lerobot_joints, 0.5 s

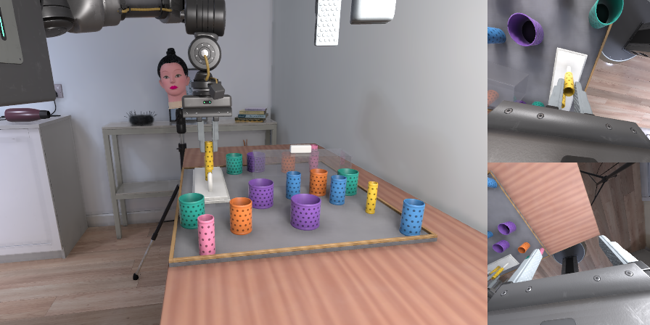R joints 124 11 -118 82 -74 36 158, 574 -136 1134, 0 0 -100, 0 -100 0, 110. L joints 106 51 -118 133 -72 -3 92, 388 325 937, 0 0 -100, -98 -21 0, 19. Torso joints 754. Camera 517 -375 1094, -6 96 -27, 100 6 -1
{"right_j1.pos": 124.0, "right_j2.pos": 10.7, "right_j3.pos": -118.0, "right_j4.pos": 82.0, "right_j5.pos": -74.4, "right_j6.pos": 35.9, "right_j7.pos": 157.9, "right_grip.pos": 100, "left_j1.pos": 105.7, "left_j2.pos": 51.0, "left_j3.pos": -117.5, "left_j4.pos": 133.4, "left_j5.pos": -72.3, "left_j6.pos": -3.3, "left_j7.pos": 91.9, "left_grip.pos": 17, "t1.pos": 753.7}

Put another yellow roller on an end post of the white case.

{"right_j1.pos": 124.0, "right_j2.pos": 10.7, "right_j3.pos": -118.0, "right_j4.pos": 82.0, "right_j5.pos": -74.4, "right_j6.pos": 35.9, "right_j7.pos": 157.9, "right_grip.pos": 100, "left_j1.pos": 103.3, "left_j2.pos": 50.7, "left_j3.pos": -117.9, "left_j4.pos": 132.3, "left_j5.pos": -71.4, "left_j6.pos": -5.5, "left_j7.pos": 91.0, "left_grip.pos": 14, "t1.pos": 753.7}
